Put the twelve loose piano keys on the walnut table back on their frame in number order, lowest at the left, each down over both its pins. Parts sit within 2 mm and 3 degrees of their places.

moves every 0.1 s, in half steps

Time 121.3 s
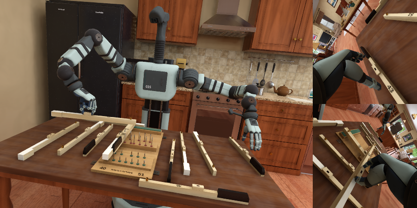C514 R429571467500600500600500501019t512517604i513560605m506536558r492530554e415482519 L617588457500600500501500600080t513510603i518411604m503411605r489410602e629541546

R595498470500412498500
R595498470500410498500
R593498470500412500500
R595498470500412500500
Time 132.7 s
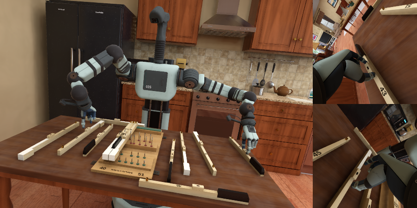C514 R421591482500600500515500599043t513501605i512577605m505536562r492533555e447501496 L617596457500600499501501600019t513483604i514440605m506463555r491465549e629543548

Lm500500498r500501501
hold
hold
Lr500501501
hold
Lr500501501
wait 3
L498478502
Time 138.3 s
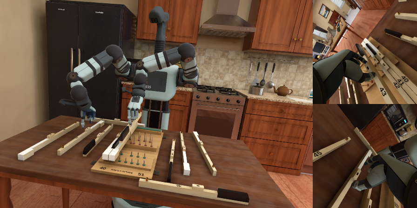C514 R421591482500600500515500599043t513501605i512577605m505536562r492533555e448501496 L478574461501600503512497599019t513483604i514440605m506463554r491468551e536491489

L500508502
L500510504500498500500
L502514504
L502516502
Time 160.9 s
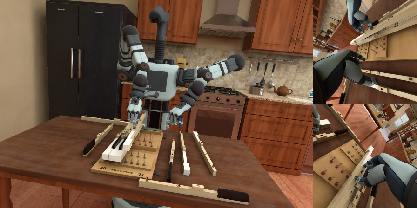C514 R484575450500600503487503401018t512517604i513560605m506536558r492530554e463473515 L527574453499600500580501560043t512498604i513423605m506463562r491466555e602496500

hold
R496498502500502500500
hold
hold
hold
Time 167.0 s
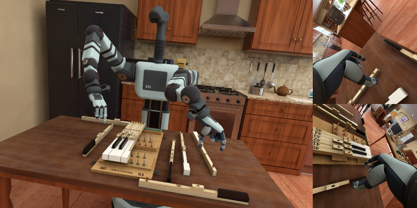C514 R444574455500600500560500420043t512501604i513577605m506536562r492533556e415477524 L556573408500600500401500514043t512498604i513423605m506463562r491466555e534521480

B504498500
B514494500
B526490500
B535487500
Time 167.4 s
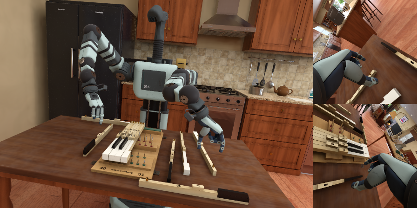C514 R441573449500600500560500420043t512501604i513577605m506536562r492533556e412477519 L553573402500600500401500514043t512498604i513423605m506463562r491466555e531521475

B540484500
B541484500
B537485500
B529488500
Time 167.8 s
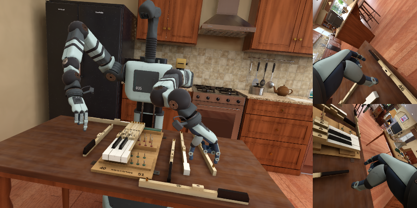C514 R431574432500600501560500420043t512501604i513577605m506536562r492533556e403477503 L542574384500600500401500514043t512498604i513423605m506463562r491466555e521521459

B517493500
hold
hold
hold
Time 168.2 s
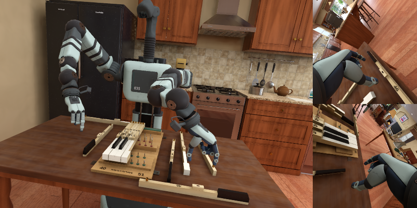C514 R430573430500600500560500420043t512501604i513577605m506536562r492533556e400476499 L542573383500600500401500514043t512498604i513423605m506463562r491466555e519520455

hold
hold
hold
hold
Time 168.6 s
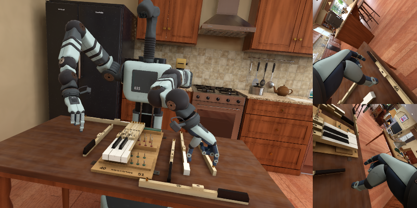C514 R429574429500600501560500420043t512501604i513577605m506536562r492533556e400477499 L541574383500600500401500514043t512498604i513423605m506463562r491466555e519521455

hold
hold
hold
L502512504
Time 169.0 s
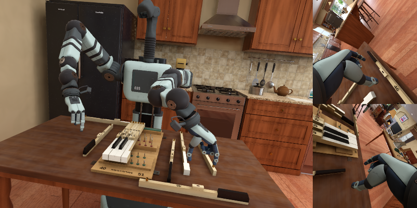C514 R430574430500600500560500420043t512501604i513577605m506536562r492533556e400477499 L541574383500600500401500514043t512498604i513423605m506463562r491466555e519521455

L503526506
L505544506
L507556505
L505550506500498500500
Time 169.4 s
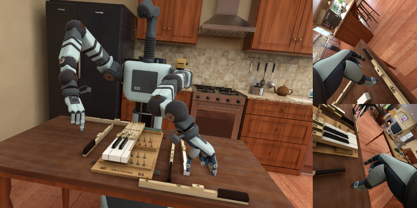C514 R430574430500600500560500420043t512501604i513577605m506536562r492533556e400477499 L542584383500600500401500514043t512498604i513423605m506463562r491466555e520526454

L505532506
L503516506
hold
hold
hold
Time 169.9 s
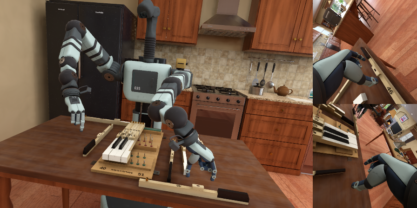C514 R430574430500600500560500420043t512501604i513577605m506536562r492533556e400477499 L542587383500600500401500513043t512498604i513423605m506463562r491466555e520529454

hold
hold
L502496504
hold
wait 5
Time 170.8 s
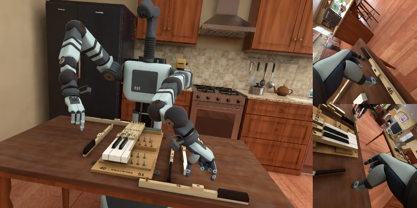C514 R430574430500600500560500420043t512501604i513577605m506536562r492533556e400477499 L542587383500600500401500513043t512498604i513423605m506463562r491466555e520529454

L501508506498502500500t500496500i500503500
L499520506t500493500i500507500
L501530506t500490500i500510500
L501534506t500489500i500511500
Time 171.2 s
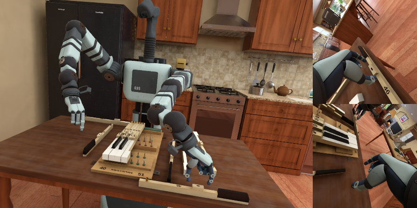C514 R430574430500600500560500420043t512501604i513577605m506536562r492533556e400477499 L541591383500600500401500514033t512492604i513429605m506463562r491466555e520531455

L503528506t500490500i500511500
L503518506498500502500t500496500i500505500
L503508506i500504500
Lt500498500i500500499
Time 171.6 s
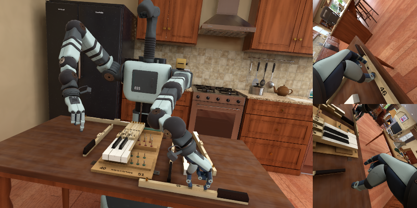C514 R430574430500600500560500420043t512501604i513577605m506536562r492533556e400477499 L542596383499600499401500514022t512485604i513437605m506463562r491466555e520534455

Lt501496499i501507499
Lt501489498i501513497m500500497r500500498
Lt501484497i502518496
Li502516496r500500497
Lt501483496i502516496m500500498r500503499
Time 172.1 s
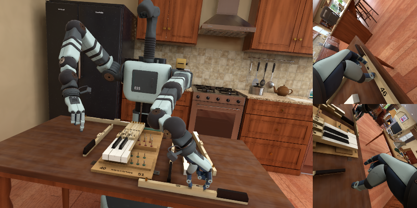C514 R430574430500600500560500420043t512501604i513577605m506536562r492533556e400477499 L541596383499600499401499514019t512483604i513440605m506463559r491466553e520534455

hold
hold
Lr500502501
hold
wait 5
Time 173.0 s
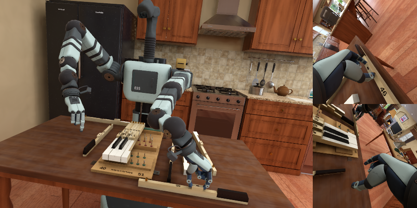C514 R430574430500600500560500420043t512501604i513577605m506536562r492533556e400477499 L541596383499600499401499514019t512483604i512440605m506463558r491470554e520534455

L502476504
L502450504e500482498
L503414506
L503392506
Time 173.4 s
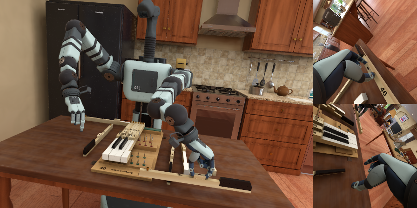C514 R430574430500600500560500420043t512501604i513577605m506536562r492533556e400476499 L542582382499600499401500514019t512483604i512440605m506463558r491470554e520529454

L503404508
L503438508
L503470506
hold
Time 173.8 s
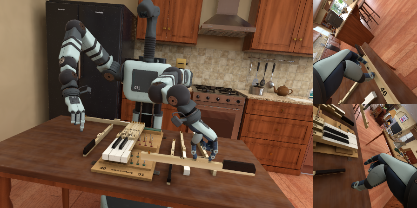C514 R430574430500600500560500420043t512501604i513577605m506536562r492533556e400476499 L542571383499600499401500514019t512483604i512440605m506463558r491470554e519519455

hold
hold
hold
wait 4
B497501500
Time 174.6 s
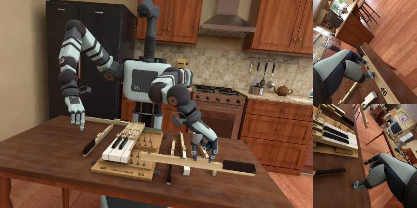C514 R430574430500600500560500420043t512501604i513577605m506536562r492533556e400476499 L542571383499600499401500514019t512483604i512440605m506463558r491470554e519519455

B487503500
L503498510 B473506500
B460508499
B450510499
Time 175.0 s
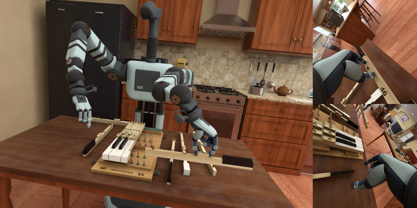C514 R433574439500600501560501420043t512501604i513577605m506536562r492533556e404476509 L545572392500600500401500514019t512483604i512440605m506463558r491470554e523518465

B444512499
B442513499
B444512499
B449511499
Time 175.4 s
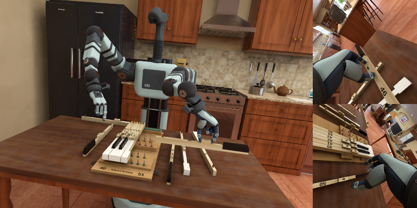C514 R443574467500600500559500419043t512501604i513577605m506536562r492533556e413476533 L555571420499600499401500515019t512483604i512440605m506463558r491470554e532519489

B458509500
B469506500
B483503500
hold
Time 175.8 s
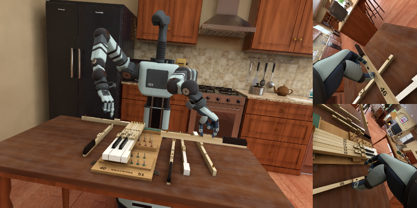C514 R447573479500600500559500419043t512501604i513577605m506536562r492533556e418477546 L559571432499600499401499515019t512483604i512440605m506463558r491470554e537519502

hold
L500500498
hold
hold
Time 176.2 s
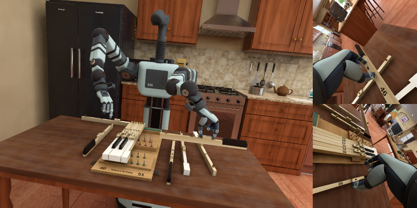C514 R447574477500600501559500419043t512501604i513577605m506536562r492533556e418476546 L558571430500600499401500515019t512483604i512440605m506463558r491470554e536519502

hold
hold
hold
hold
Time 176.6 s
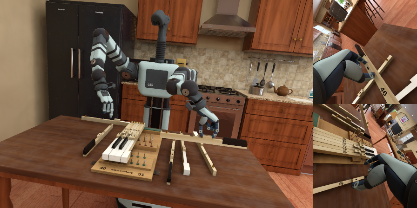C514 R447574477500600500559500419043t512501604i513577605m506536562r492533556e418476546 L558571430499600499401500515019t512483604i512440605m506463558r491470554e537519502

hold
L503498510500506500500
L501498512500512500500e512472501
L498498514500518500500e522442502
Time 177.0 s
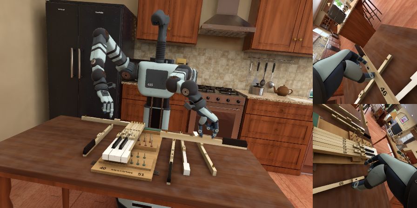C514 R447574478500600500559500419043t512501604i513577605m506536562r492533556e418476547 L558571431500600499402500521019t512483604i512440605m506463558r491470554e538516502

L492496517500524500500e537424506
L486494520500532502500e545422509
L473494527500544502500e550422515
L459496533502554502500
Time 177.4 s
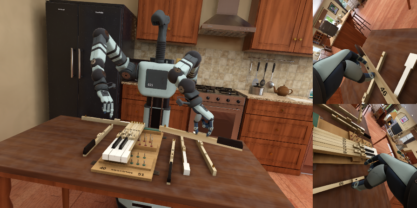C514 R447574478500600500559500419043t512501604i513577605m506536562r492533556e418476547 L553570435499600499412499547019t512483604i512440605m506463558r491470554e548497505

L440498539502562502500
L420498543502568502500
L402496545502570502500
L390496548502570500500
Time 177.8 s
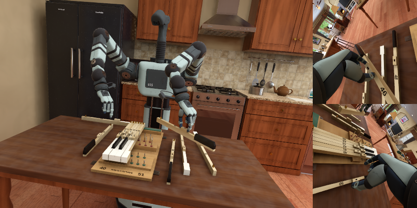C514 R447574478500600500559500419043t512501604i513577605m506536562r492533556e418476546 L534570444499600501447498585019t512483604i512440605m506463558r491470554e554485511

L373498550502570500500
L360498549502568502500
L360498549502564502500
L370500544502556500500
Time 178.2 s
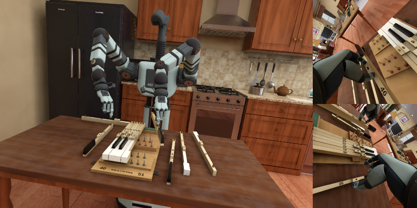C514 R447574478500600500559500419043t512501604i513577605m506536562r492533556e418477546 L507570454500600503489497599019t512483604i512440605m506463558r491470554e547481515

L393506536500542500500
L420510527500530502500
L453510515500518502500
L483508506
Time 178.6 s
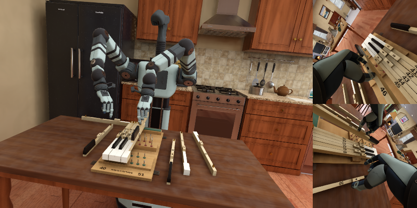C514 R447574478500600500559500419043t512501604i513577605m506536562r492533556e418477546 L488572459501600503514497599019t512483604i512440605m506463558r491470554e539482516

L496504504500502502500
hold
hold
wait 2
L504498500
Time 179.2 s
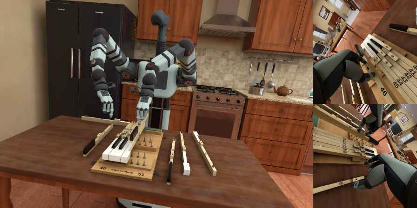C514 R447574478500600500559500419043t512501604i513577605m506536562r492533556e418476546 L488572460500600503515497599019t512483604i512440605m506463558r491470554e538483516

L506498497
hold
hold
hold
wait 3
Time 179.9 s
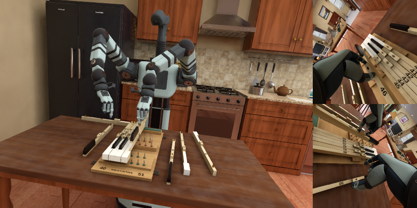C514 R447574478500600500559500419043t512501604i513577605m506536562r492533556e418477546 L488572459500600503515497599019t512483604i512440605m506463558r491470554e539483515

L500504502
L500512502502500502500
L502512502
L502508500
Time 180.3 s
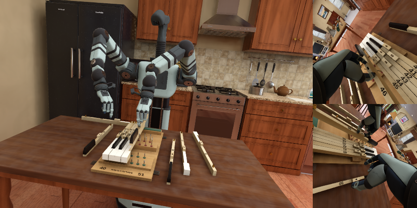C514 R447574478500600500559500419043t512501604i513577605m506536562r492533556e418477546 L488575459500600504515496599019t512483604i512440605m506463558r491470554e538484515

L502510502
L502512502
L502516502
L502516502
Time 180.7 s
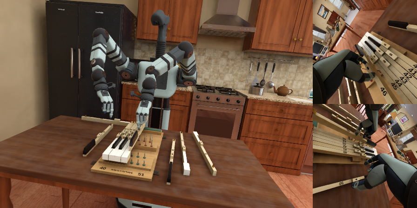C514 R447574478500600500559500419043t512501604i513577605m506536562r492533556e418476546 L488578459500600504515496599019t512483604i512440605m506463558r491470554e538486514

L502510502500498500500
hold
hold
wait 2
L502506502502500500500
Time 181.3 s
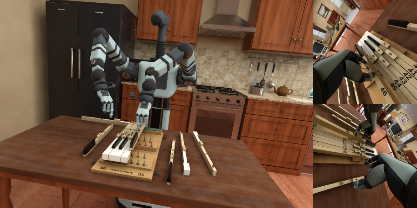C514 R447574478500600500559500419043t512501604i513577605m506536562r492533556e418476546 L488579459500600504514496599019t512483604i512440605m506463558r491470554e537487513

L502514502
L502516502502502498500
L500514500
L502514502
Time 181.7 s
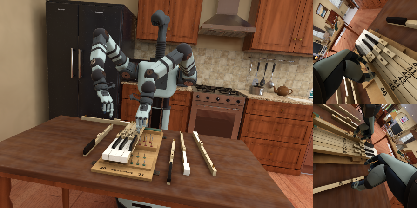C514 R447574478500600500559500419043t512501604i513577605m506536562r492533556e418476546 L488583459501600505515495599019t512483604i512440605m506463558r491470554e536489512

L502512502498500502500
L502512504496500502500
L502510504494500501500
L502506504
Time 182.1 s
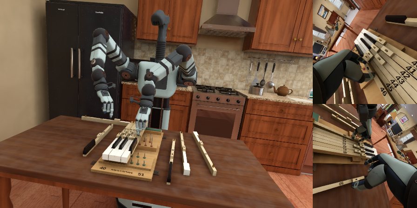C514 R447574478500600500559500419043t512501604i513577605m506536562r492533556e418476546 L488586459500600502515498599019t512483604i512440605m506463558r491470554e535491512

hold
hold
hold
L502500502t500492498i501508498r500501501
Lt499500500i500501500r500500499
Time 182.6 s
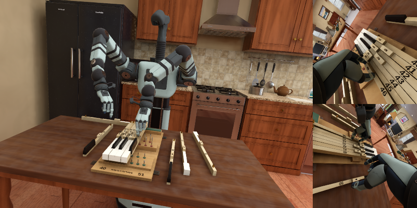C514 R447574478500600500559500419043t512501604i513577605m506536562r492533556e418476546 L488586459500600502515498599019t512483604i512440605m506463558r491471554e535491511

Lt500501500i500499500r500500499
L502494502i500499500r500499500e506504495
L502478502i500499500
L506464501t500501500i500499500
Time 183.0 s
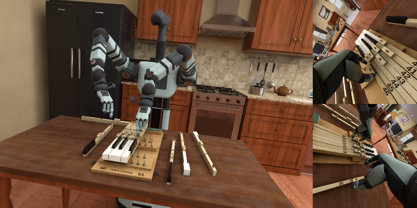C514 R447574478500600500559500419043t512501604i513577605m506536562r492533556e418476546 L488584459500600502515498599021t512485604i512438605m506463558r491470554e536490511

L514456500t500504500i500495500m500500502r500499501
L530456499t500508500i500491500m500500503r500498501
L558472494500498500500t501510500i501489500m500500503r500497501
L583492489500496500500t501510500i501489500m500500502
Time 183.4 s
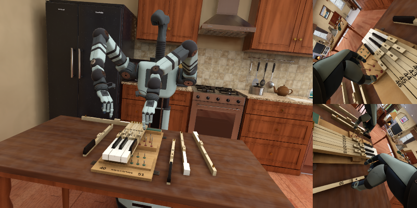C514 R447574478500600500559500419043t512501604i513577605m506536562r492533556e418476546 L497576458500600502514498599035t512493604i513428605m506463561r491468555e543484513

L605498487m500500502
L621498485498496500500t500504500
L627498484498496500500
L625500485498496500500
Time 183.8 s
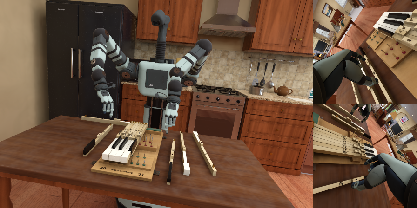C514 R447574478500600500559500419043t512501604i513577605m506536562r492533556e418477546 L523576454500600501511499599043t513499604i513423605m506463562r491467555e562481513

L609506488e585508505
L587516491500498500500
L558540494500498500500
L534558496
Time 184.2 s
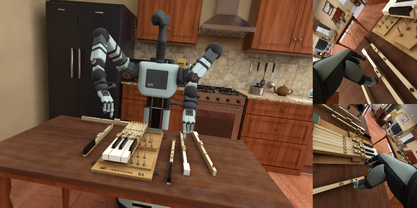C514 R447574478500600500559500419043t512501604i513577605m506536562r492533556e418477546 L540583452500600500510500600043t513499604i513423605m506463562r491467555e576484513

L514552499
L504536502
L500518504
hold
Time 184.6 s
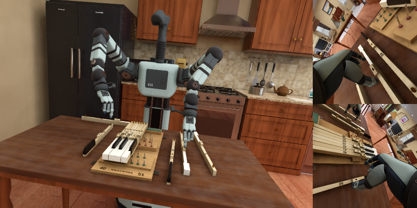C514 R447574478500600500559500419043t512501604i513577605m506536562r492533556e418477546 L541590451500600500510500600043t513499604i513423605m506463562r491467555e576489510

hold
hold
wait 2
L498498500
hold
